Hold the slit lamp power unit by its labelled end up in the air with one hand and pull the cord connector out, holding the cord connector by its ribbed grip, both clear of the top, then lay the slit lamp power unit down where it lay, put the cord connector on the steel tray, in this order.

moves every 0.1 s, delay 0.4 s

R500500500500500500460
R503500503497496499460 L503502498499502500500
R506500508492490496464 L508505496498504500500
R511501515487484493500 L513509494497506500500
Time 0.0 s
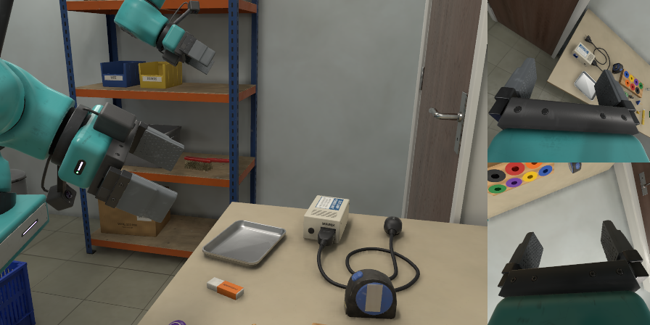C516 R485535368586548517495475597094 L484510513586551497511476403094

R515502520482479491500 L517511492495508500500
R517502523479475490500 L521514490494510500500
R517502524478472488500 L523515489494512499500
R518502525477471486500 L526517488494514498500
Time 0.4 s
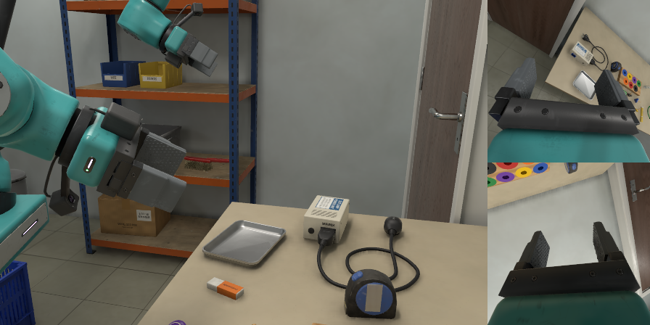C516 R487535370586546522484484597066 L486512512586551492507474404094

R518502526477472486500 L528516487494515497500
R518502525477472485500 L528517486497518496500
R518502525477472484500 L526517487501521495500
R518503525477472484500 L525517487505523494500
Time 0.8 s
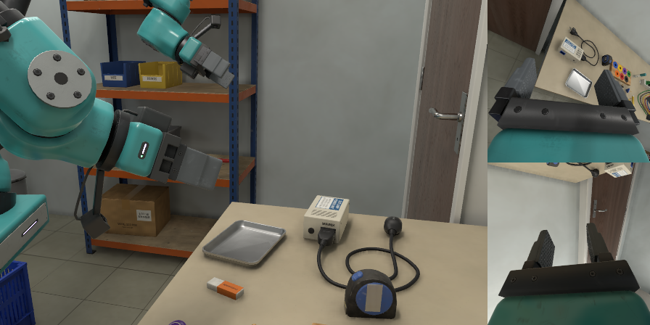C516 R494536381581542541448519583053 L496518507583549474491466406094

R517503525478473484500 L523516488507523494500
R516503524478473483500 L522516489508523494500
R517503524478473482500 L522516489508523493500
R517503523478473482500 L522517489509523493500
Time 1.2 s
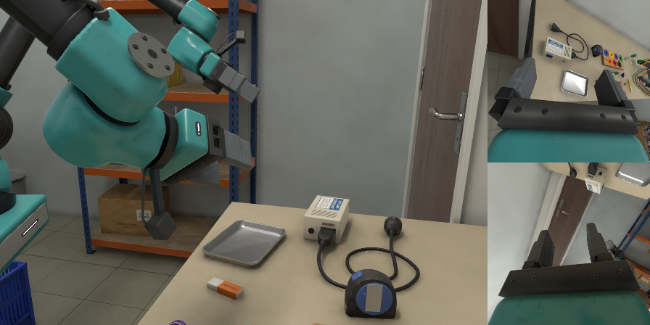C516 R503538393567542561429561535053 L509527501573544448458468415094

R517504523478473483500 L522517489510523494500
R517504523478473483500 L522517489510523494500
R517504523478474482500 L522517490510522494500
R517504523478474481500 L522517490512522495500
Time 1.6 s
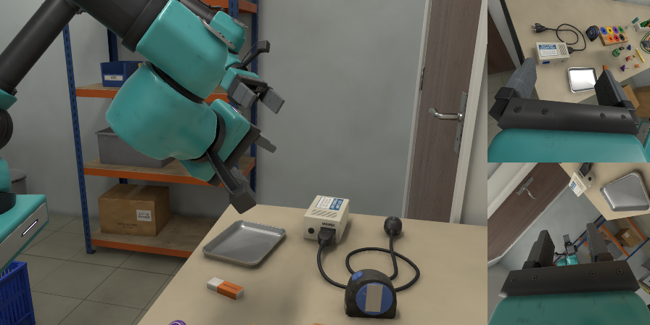C516 R510539404551549571445582483053 L519534496555546430428484432094

R517504523478473482500 L522517490513522495500
R518504523478473482500 L523518490513521495500
R518504523478474482500 L523519491514520495500
R519505522478473482500 L524520491515520495500
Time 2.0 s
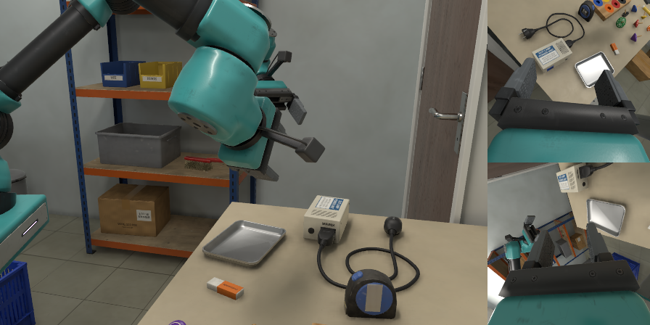C516 R517541414537560571485579441053 L528541492533554423408499460094

R518504522478474483500 L525520492516519496500
R519504522477473483500 L526521491518518496500
R519504522477473483500 L527520491519517495500
R520505522478474483500 L525521491519515495500
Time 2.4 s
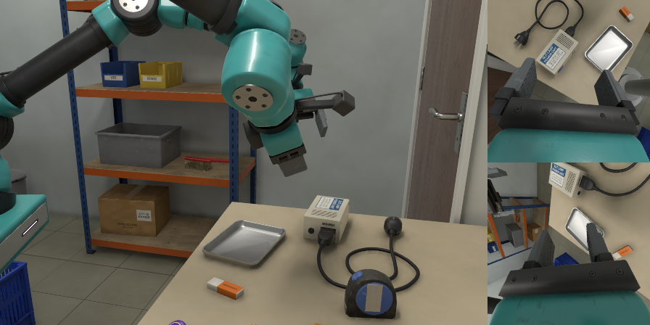C516 R525543424527574562533553422053 L538550488514569429401511492094

R520505522477474484500 L520524492519513496500
R518509519477474486500 L514524492515510498500
R515516515478475488500 L507523492510506500500
R512520511485483492500 L502519493505503500500
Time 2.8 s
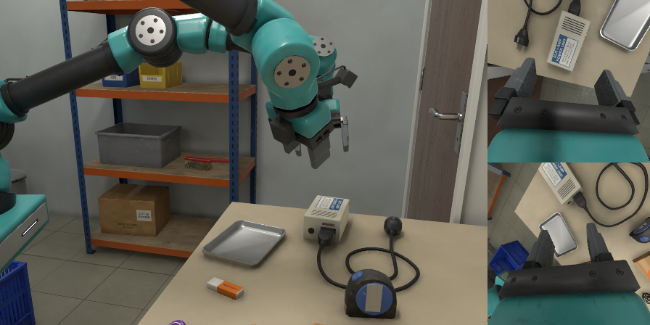C516 R534545433525586545573513433053 L549559485502586449404515522094

R509522508493493497500 L500515494502502501500
R505517505498498500500 L500510496
hold
R500501500
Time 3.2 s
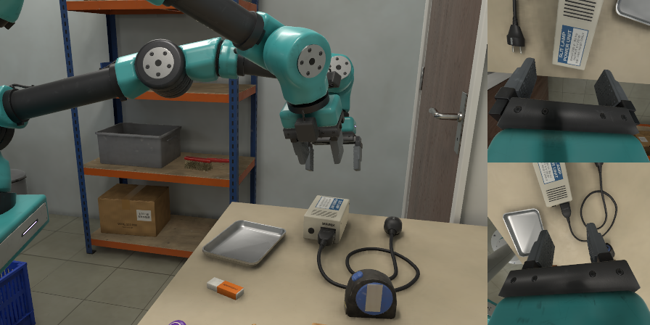C516 R540550440528592528591484462053 L553567482498593463407512534094

hold
hold
L499507499
L497518496501499502500
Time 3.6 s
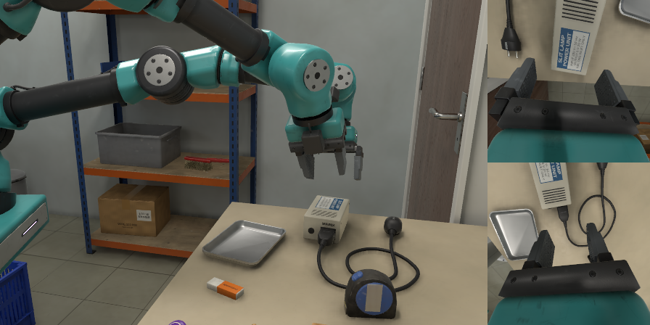C516 R542556441528593526592482466053 L553571480497593464407510535094

L496527493
L496533490501500502500
L497532490
L497529490
L498522492
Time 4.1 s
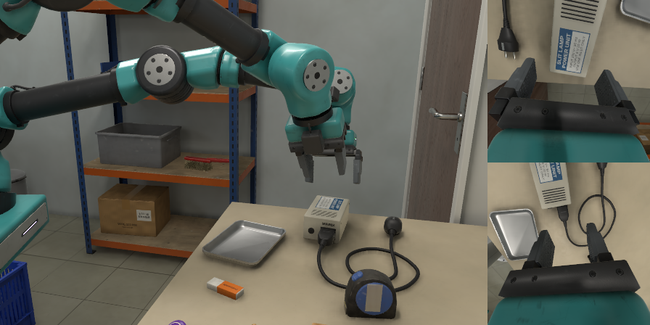C516 R542556441528593526592482465053 L553574480496593464407509535094

L499516494
L500510496
hold
hold
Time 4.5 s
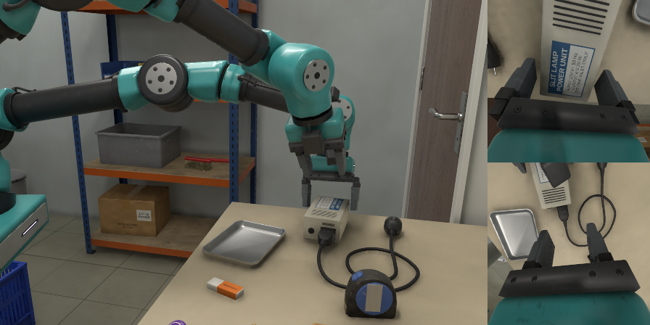C516 R542556441528593526592482465053 L551589475494594465407507535094

hold
hold
L500500500500500500460
L500500500500500500460
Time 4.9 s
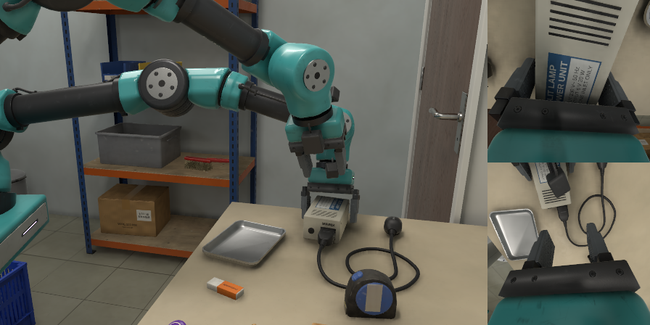C516 R542556441528593526592482465053 L551593473494594465407507535094

L500500500500500500460
L500500500500500500460
L500500500500500500490
L501502500500500500490
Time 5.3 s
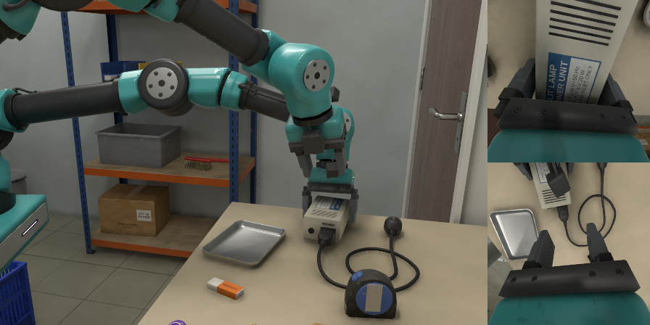C516 R542556441528593526592482465053 L551593474494594465407507535080

L501500499499500499490
L501490499499500498490
L502478499499500497500
L502464500498500495500
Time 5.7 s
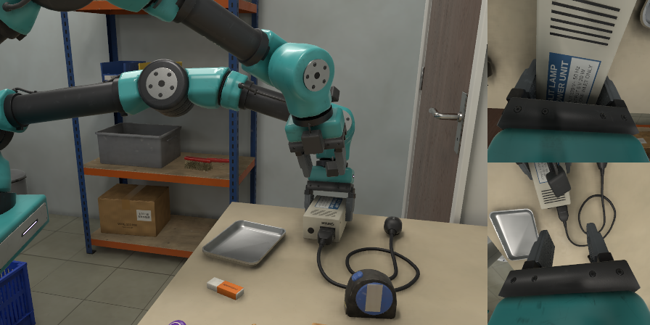C516 R542556441528593526592482465053 L551592474493594466406505535077

L501457500496500494500
L501461500496500494500
L501472500497500495500
L500485500
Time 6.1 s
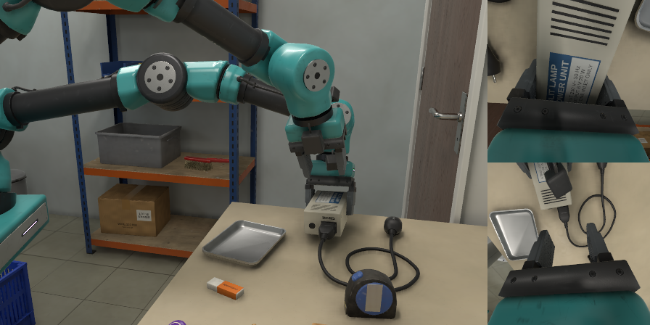C516 R542556441528593526592482465053 L551585473497594465407510535076

hold
hold
L500497501498500500500
hold
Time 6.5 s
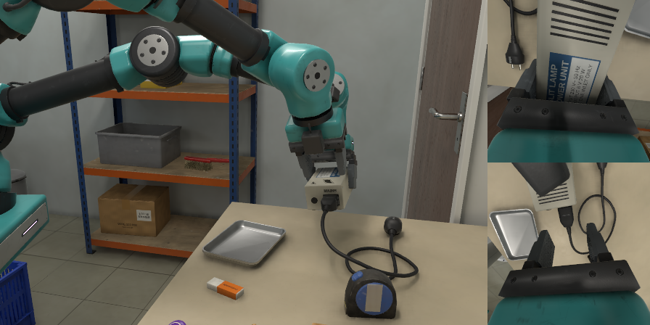C516 R542556441528593526592482465053 L551573473504593462408518535076

hold
hold
R501510501
R503520503
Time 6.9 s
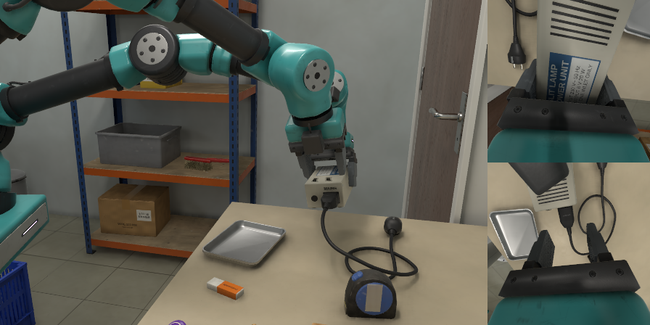C516 R542556441528593526592482465053 L551573473504592462408518534076

R505526504500500499500
R506528505
R506526505
R506521505
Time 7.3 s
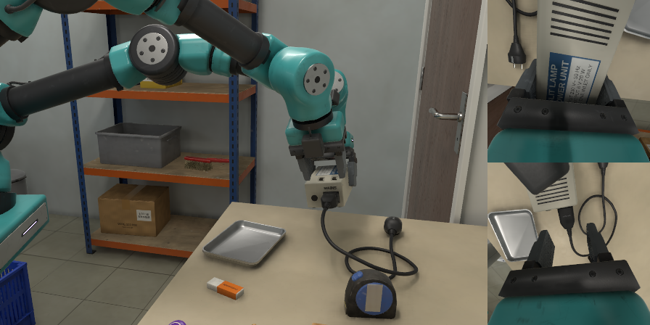C516 R542560442528593526592482466053 L552573473504592462408518534076

R505516504
R503512503
R502505502
hold
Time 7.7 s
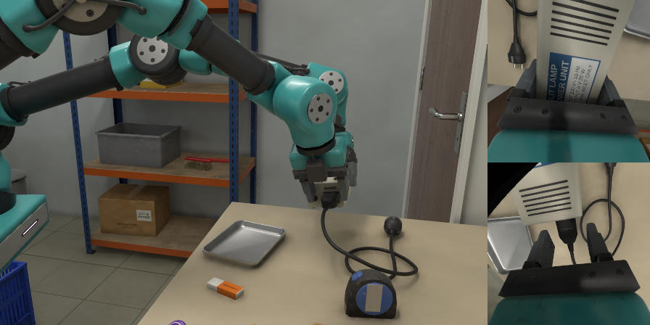C516 R545571444528592526592481465053 L552573473504592462408518535076

hold
hold
R500500500501500500460
R500500500501500500460
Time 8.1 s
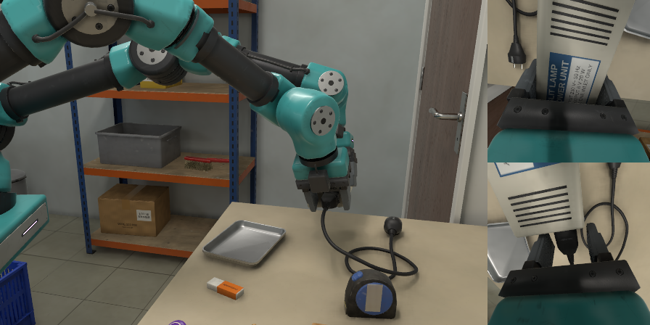C516 R546574445528592526592481465053 L552573473504592462408518535076

R500500500500500500460
R499500500500500500460
hold
hold
R497500493500503500500
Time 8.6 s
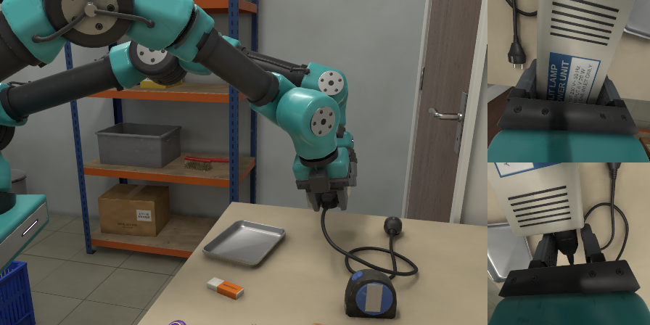C516 R546574445528592527592482465036 L552573473504592462408518535076

R491500480500509500500
R490500475499507500500
R495499480498498501500
R499499487497494501500
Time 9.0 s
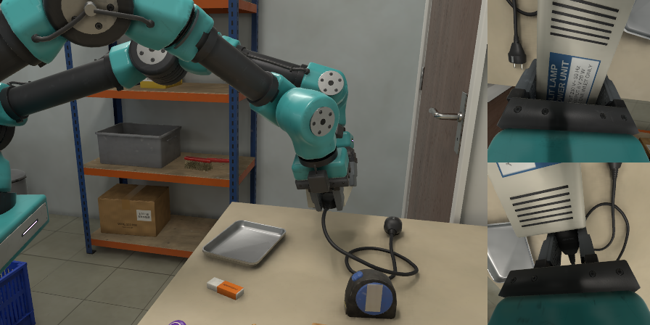C516 R545574444529592526591482464029 L551573473504592461408518535076

R500498492498496501500
hold
R500500500500500500500
hold
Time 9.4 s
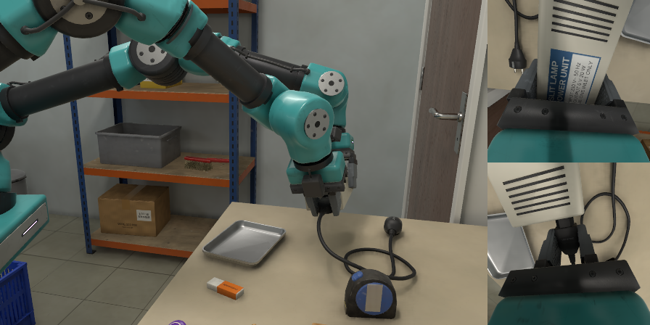C516 R543574438529593525591481464029 L551573474504592461408518534076

hold
R495499490499501500500
R492499482499502500500
R495499486
R498501496
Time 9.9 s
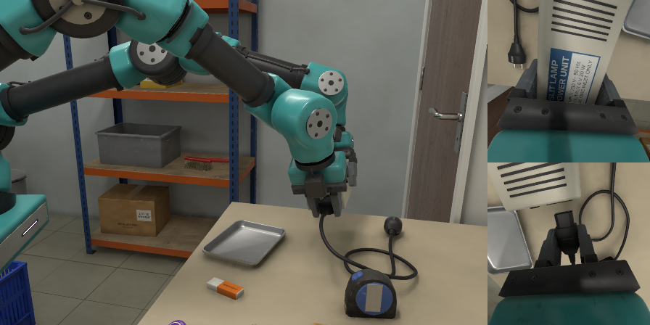C516 R543574438528593525592482465029 L552573473504592462408518535076

hold
hold
L499510501500500504500
L499522502500500507500
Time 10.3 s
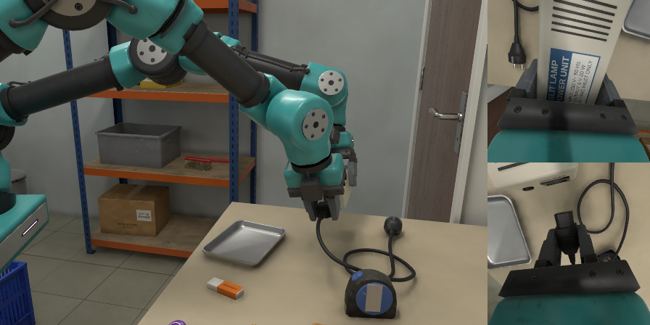C516 R541574433528593524591481464029 L552573473504592462408518535076

L499528502500500507500
L499524501500500506500
L500521501
L500517501499500502500
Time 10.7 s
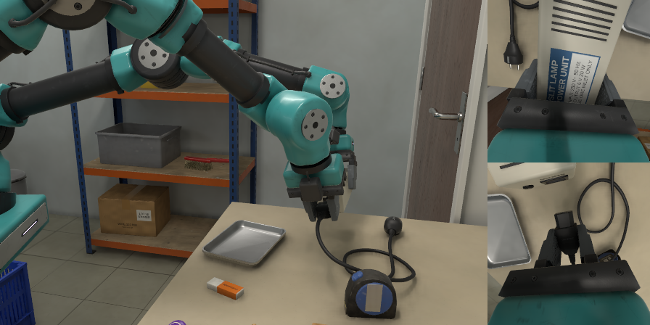C516 R541574432528593524591481464029 L551577474500593462407514535076

L500511501
L500507500
L500502500
hold
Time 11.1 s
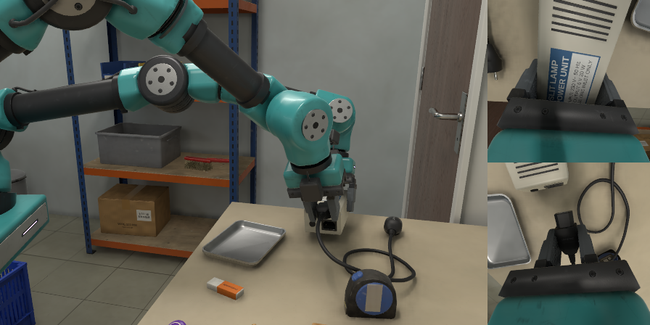C516 R541574433528593524591481464029 L551588474493593463406507535076

hold
L500501500501500500518
hold
hold
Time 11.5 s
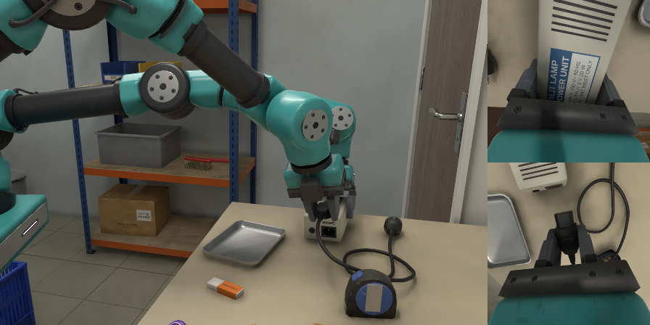C516 R541574433528593524591481464029 L551591474493592462406507535076

hold
R499500501499501501500 L500499500
R490501504499501502500 L501489504
R480502509500502504500 L502477509
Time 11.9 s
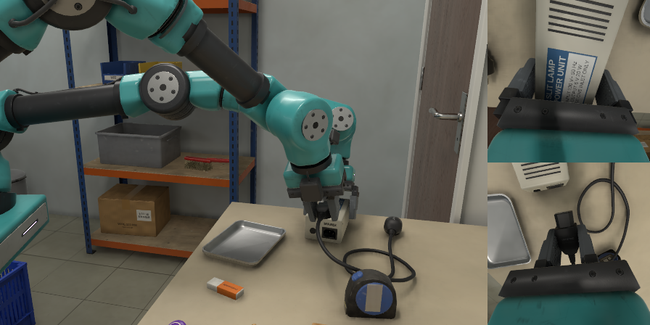C516 R541574433528593524591481464029 L551591474493592462406507535093

R469503514501503506500 L501466515
R460505518501503508500 L499461519
R454505520500504509500 L496460520
R452506520500504510500 L492464520
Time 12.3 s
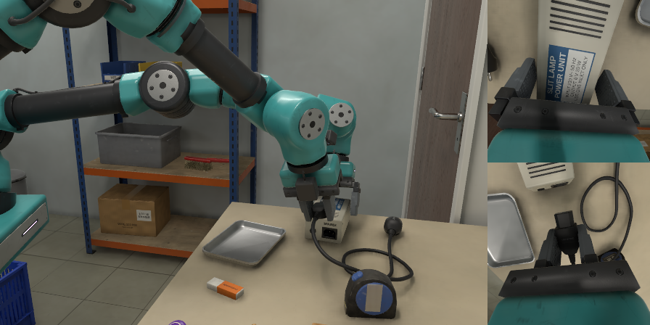C516 R537574434526594523591484462029 L552586476493592463406507535094

R455512519501503508500 L491471517
R464518516501502505500 L493480512
R474519512 L496490507
R482516508
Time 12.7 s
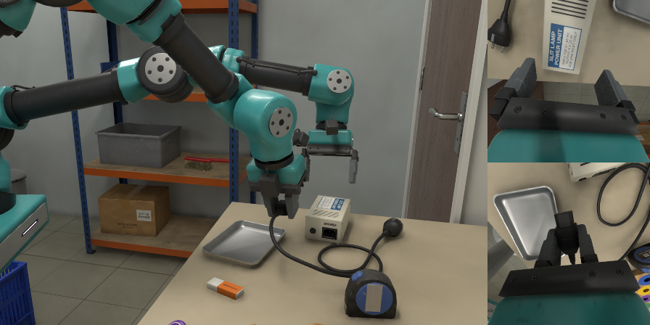C516 R517577443515596522590496457029 L550569485493592463406507534094

R491509503 L500501500
hold
hold
hold
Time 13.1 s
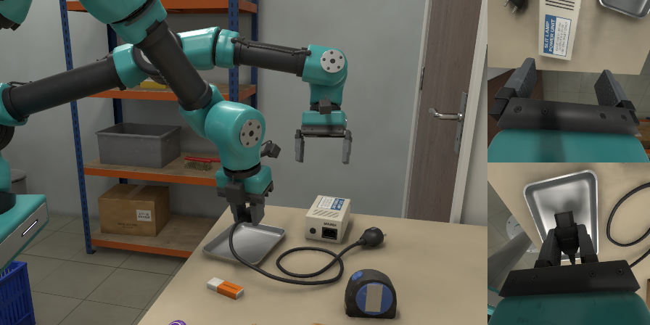C516 R505584448511597522589500455029 L548564488493592463406507535094

R501509499
R503518499
R503520498
R502517499
R502513499
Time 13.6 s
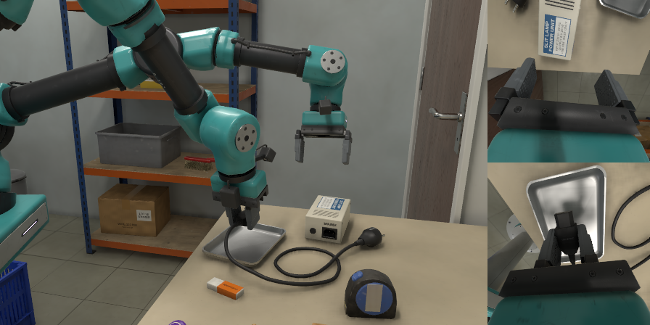C516 R505585448511597523589500455029 L548564488493592463406507535094

R501510499
R501505499
hold
hold
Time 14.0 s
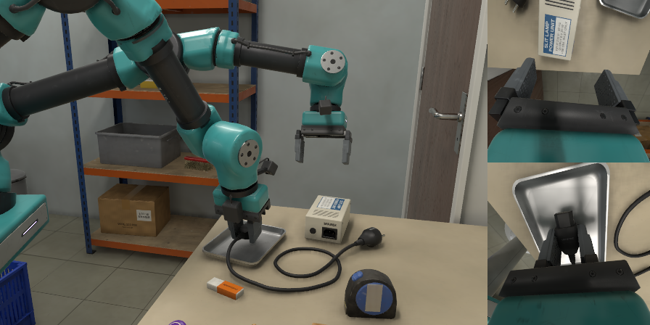C516 R506593448511597523589500455029 L548564488493592463406507535094

R500501500500500500518
hold
hold
hold
hold
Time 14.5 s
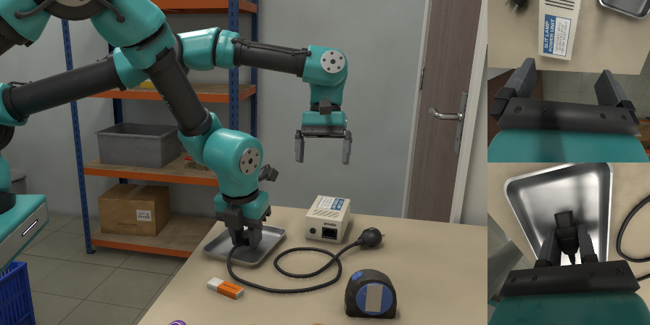C516 R506595448511597522589500455029 L548564488493592463406507535094

hold
R499494499
R498482496
R495468491
R491460487
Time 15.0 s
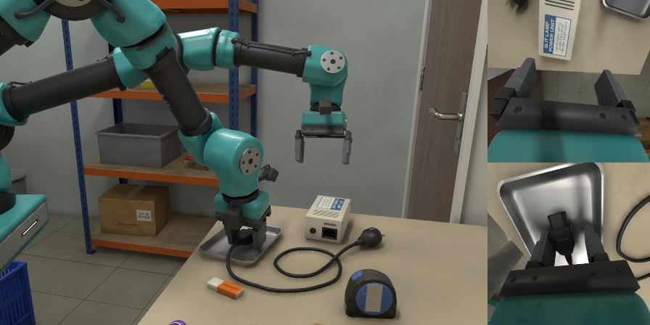C516 R506595448511597522589500455047 L548564488493592463406507535094

R486458484
R481461480
R480469480
R483477484
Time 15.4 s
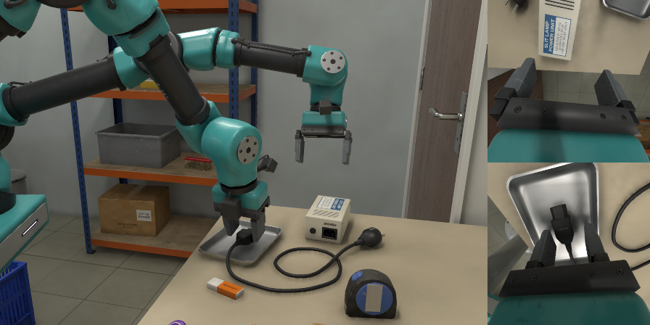C516 R504585445511597523589500455047 L548564488493592463406507535094

R489486490
R495494496
hold
hold
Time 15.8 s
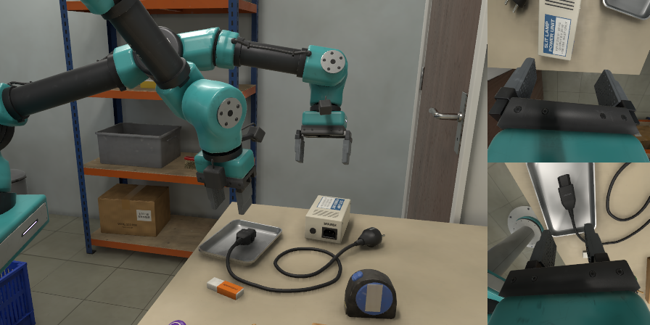C516 R497570437511597523589500455047 L548564488493592463406507535094

hold
hold
hold
hold
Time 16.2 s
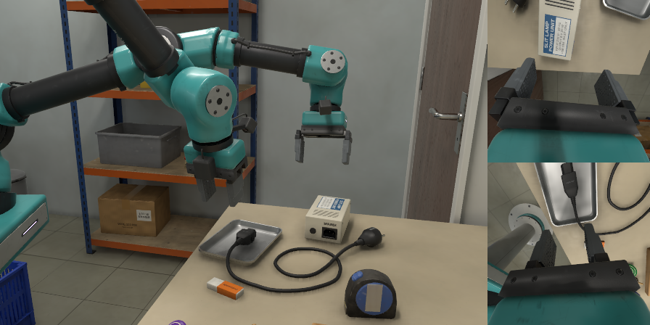C516 R494567435511597523589500455047 L548564488493592463406507535094

hold
hold
hold
hold
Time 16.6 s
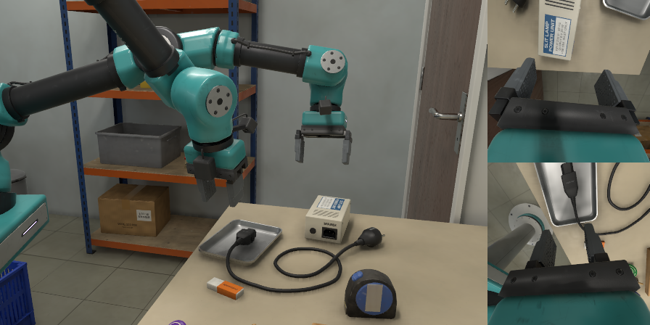C516 R495567435511597523589500455047 L548564488493592463406507535094

hold
hold
hold
hold
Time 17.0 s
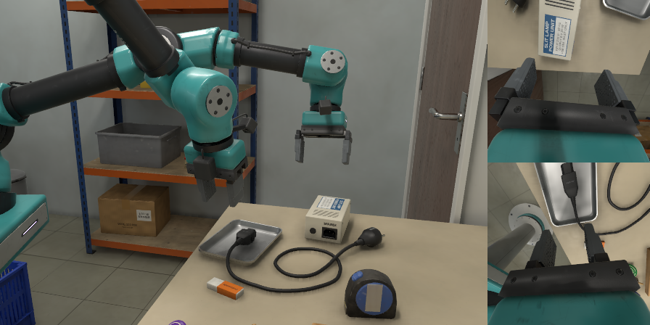C516 R495567435511597523589500455047 L548564488493592463406507535094

done
